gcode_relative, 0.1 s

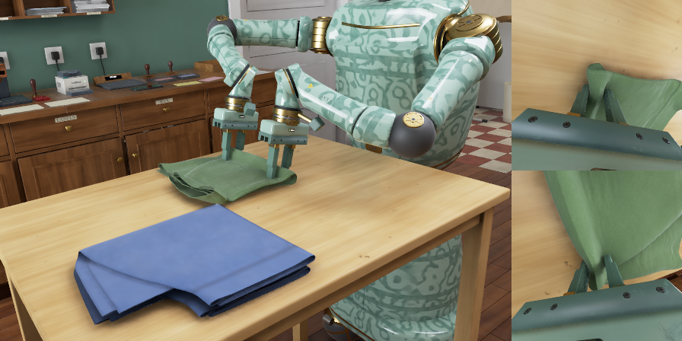R 522 -164 17, 22 2 -97, 97 1 22, 28. L 515 25 17, 23 -1 -97, 97 2 23, 28. Base. Camera 1154 877 406, -53 -78 -34, -82 57 -5

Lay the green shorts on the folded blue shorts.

T1 G91 G1 X0.9 Y-0.4 Z-0.2 A-0.1 B-0.8 C0.0 S22.4
T2 G91 G1 X0.5 Y0.1 Z-0.2 A-0.3 B-1.0 C0.0 S22.5
